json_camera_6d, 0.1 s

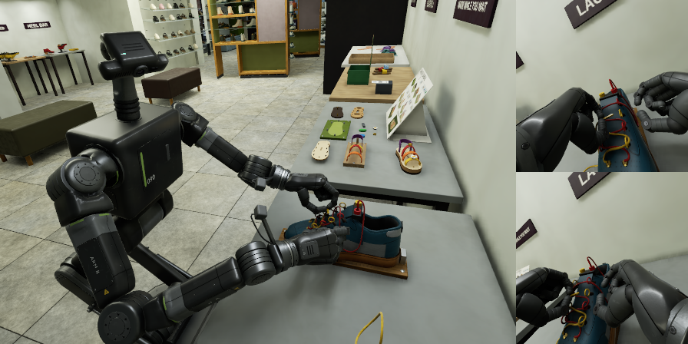R 181 140 745, 53 -9 84, 83 -16 -53, 5, tips 18 33 106, 18 62 108, 6 44 74, -10 40 66, -21 39 60. L 189 102 801, 58 81 7, -79 53 31, 0, tips 18 -38 106, 19 -52 108, 7 -45 63, -10 -42 56, -22 -42 51. Base. Camera 607, -6 -88 -47
{"right": {"position": [0.181, 0.140, 0.745], "rotation": [-0.184, -0.983, 0.005, 0.830, -0.158, -0.535], "gripper": 0.005, "thumb": [0.018, 0.033, 0.106], "index": [0.018, 0.062, 0.108], "middle": [0.006, 0.044, 0.074], "ring": [-0.010, 0.040, 0.066], "little": [-0.021, 0.039, 0.060]}, "left": {"position": [0.189, 0.102, 0.801], "rotation": [-0.215, 0.238, -0.947, -0.788, 0.531, 0.312], "gripper": 0.000, "thumb": [0.018, -0.038, 0.106], "index": [0.019, -0.052, 0.108], "middle": [0.007, -0.045, 0.063], "ring": [-0.010, -0.042, 0.056], "little": [-0.022, -0.042, 0.051]}, "base": [0.000, 0.000, 0.000]}

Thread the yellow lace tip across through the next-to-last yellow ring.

{"right": {"position": [0.181, 0.140, 0.745], "rotation": [-0.183, -0.983, 0.006, 0.830, -0.158, -0.535], "gripper": 0.006, "thumb": [0.018, 0.033, 0.106], "index": [0.018, 0.062, 0.107], "middle": [0.006, 0.044, 0.074], "ring": [-0.010, 0.040, 0.066], "little": [-0.021, 0.039, 0.060]}, "left": {"position": [0.190, 0.106, 0.799], "rotation": [-0.215, 0.237, -0.947, -0.787, 0.532, 0.312], "gripper": 0.000, "thumb": [0.018, -0.044, 0.103], "index": [0.020, -0.047, 0.104], "middle": [0.007, -0.045, 0.063], "ring": [-0.011, -0.042, 0.056], "little": [-0.022, -0.042, 0.051]}, "base": [0.000, 0.000, 0.000]}
